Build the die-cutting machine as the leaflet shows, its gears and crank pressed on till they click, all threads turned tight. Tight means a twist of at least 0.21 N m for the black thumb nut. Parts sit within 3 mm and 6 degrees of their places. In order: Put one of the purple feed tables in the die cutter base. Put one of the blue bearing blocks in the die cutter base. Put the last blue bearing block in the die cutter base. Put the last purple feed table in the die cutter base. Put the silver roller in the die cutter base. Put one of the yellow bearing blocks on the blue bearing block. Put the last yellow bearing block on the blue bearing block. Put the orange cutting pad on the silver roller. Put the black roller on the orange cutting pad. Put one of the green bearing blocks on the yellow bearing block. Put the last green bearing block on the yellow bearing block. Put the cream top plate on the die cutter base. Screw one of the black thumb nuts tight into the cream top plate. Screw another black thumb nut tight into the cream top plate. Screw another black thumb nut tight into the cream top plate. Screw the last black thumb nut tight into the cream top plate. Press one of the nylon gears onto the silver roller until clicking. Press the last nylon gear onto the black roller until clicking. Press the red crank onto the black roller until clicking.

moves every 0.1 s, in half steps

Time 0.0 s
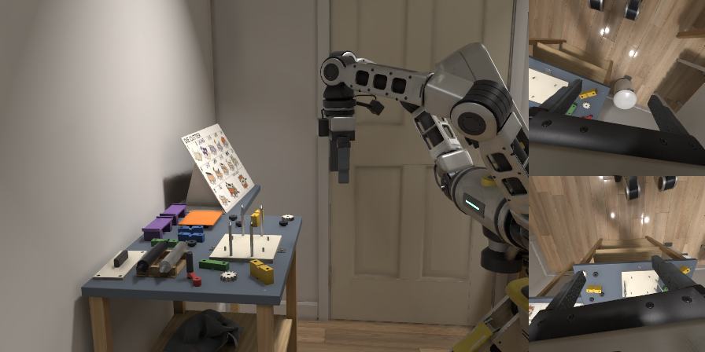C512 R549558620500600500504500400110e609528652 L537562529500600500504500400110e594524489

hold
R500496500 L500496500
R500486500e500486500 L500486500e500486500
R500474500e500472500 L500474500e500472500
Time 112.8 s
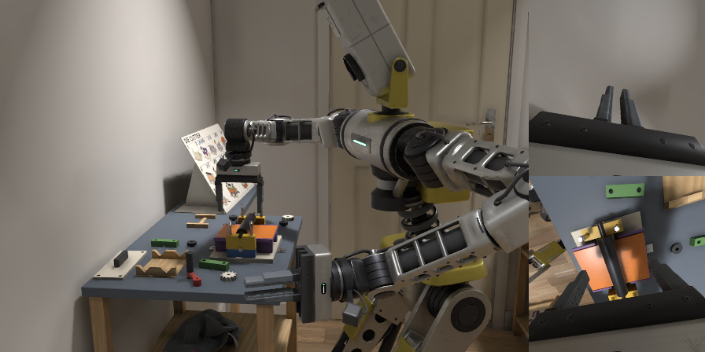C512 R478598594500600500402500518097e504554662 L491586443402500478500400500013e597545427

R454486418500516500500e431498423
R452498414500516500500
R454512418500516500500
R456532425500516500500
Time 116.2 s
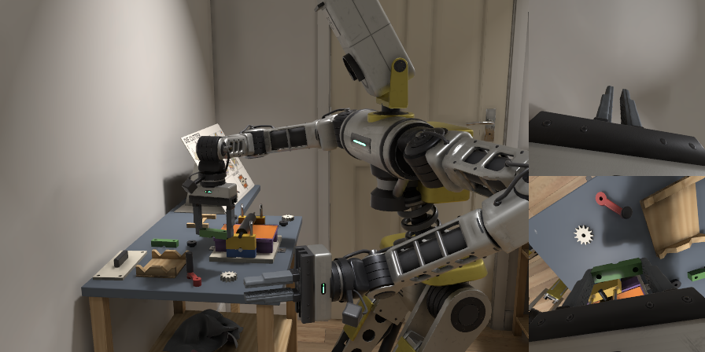C512 R465604570500600499405500533075e488558639 L490586442402500478500400500013e597545427

R561438545501476498500
R566464549501474498500
R557484541501478498500
R537496528501486498500
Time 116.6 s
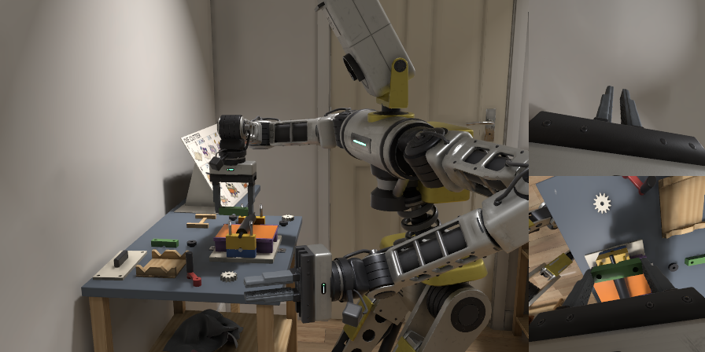C512 R478595580500600500401500516075e493554649 L491586443402500478500400500013e597545427

hold
R503502503500498500500
hold
hold
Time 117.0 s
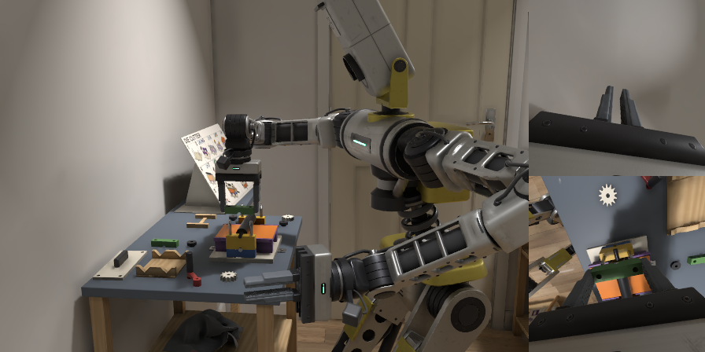C512 R480595581500600500401500513075e494554650 L490586443402500478500400500013e597545427

R502514501
R502528501501500498500
R502530501
R501522498
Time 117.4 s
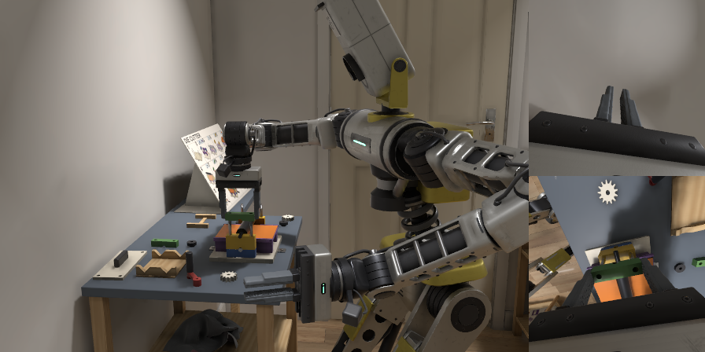C512 R480600581500600501401500513075e494556650 L490586443402500478500400500013e597545427

R500512500
R500506500
hold
hold
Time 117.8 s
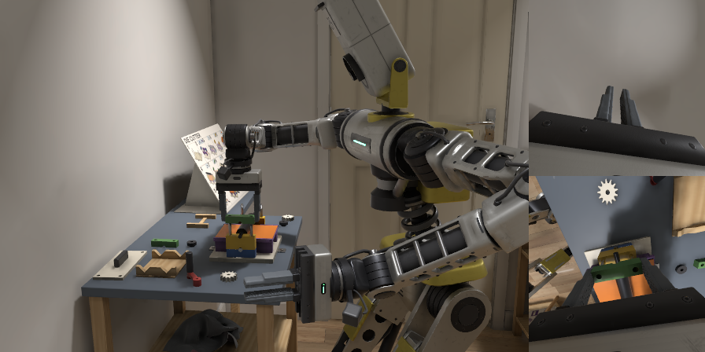C512 R480601581500600501401500513075e494557650 L490586443402500478500400500013e597545427

R500508500
R500516500
R497516503
R496510505
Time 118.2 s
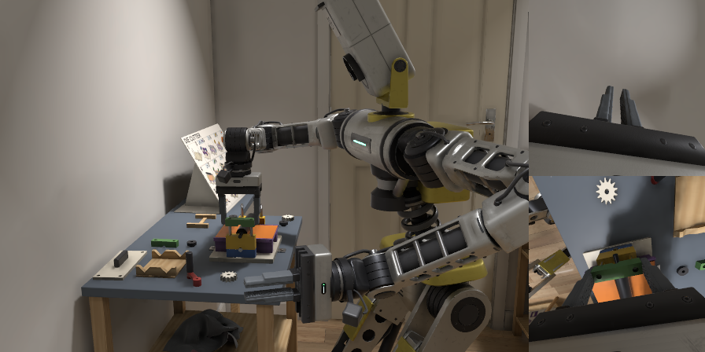C512 R480603581500600500401500513075e495558651 L491586442402500478500400500013e597545427

R502508501
R505510497
R506510499
R505506504
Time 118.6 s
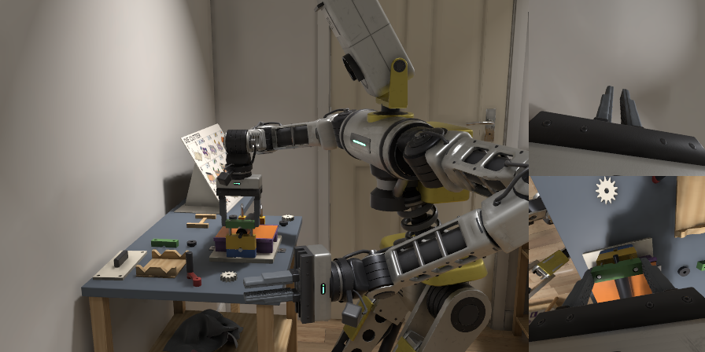C512 R480604581500600501401500513075e494558651 L490586443402500478500400500013e597545427

R500500500
R497504497
R497514497
R502524501
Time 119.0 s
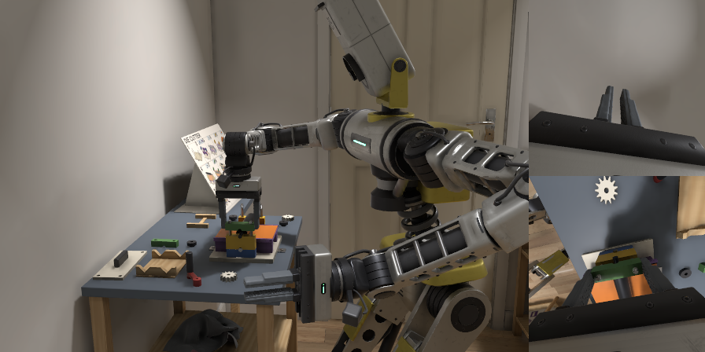C512 R480606581501600501401500513075e495559650 L490586443402500478500400500013e597545427

R503526503
R502520501
R500510500
hold
hold
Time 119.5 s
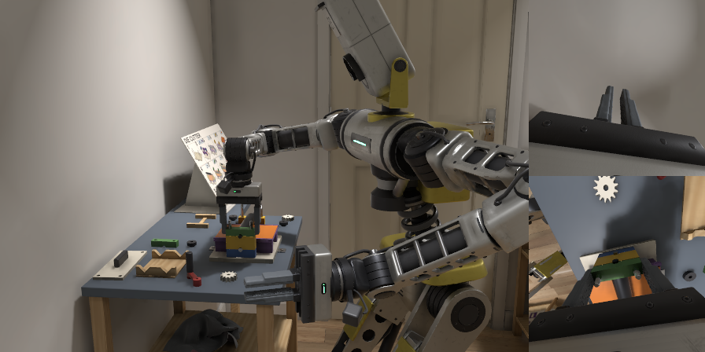C512 R480610581501600501401500513075e495561651 L491586442402500478500400500013e597545427

R500504500500500500517
hold
hold
hold
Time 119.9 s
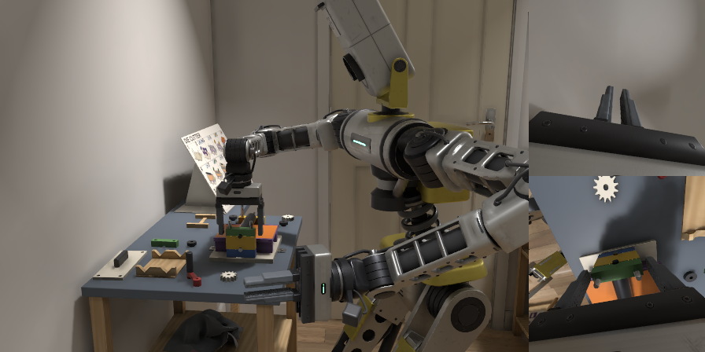C512 R480610581501600501401501513092e495561651 L490586443402500478500400500013e597545427

R499484502
R499458502e496476502
R495430503
R486410507
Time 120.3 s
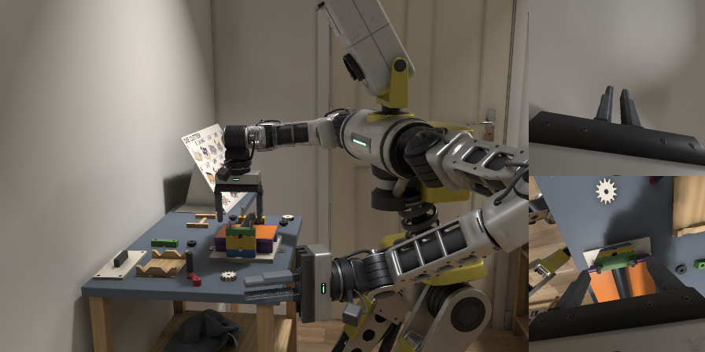C512 R479599582500600501401500513092e494557651 L491586442402500478500400500013e597545427

R469406516
R449416528e501446508
R429446540500502500500e505456512
R412484547e507482511
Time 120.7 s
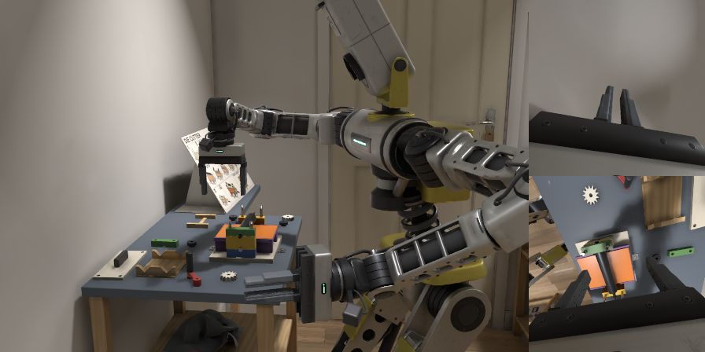C512 R467585588500600500401500514092e495547652 L491586443402500478500400500013e597545427

R407522548500502500500
R409542547502504501500
R412556547
R414562546500502503500
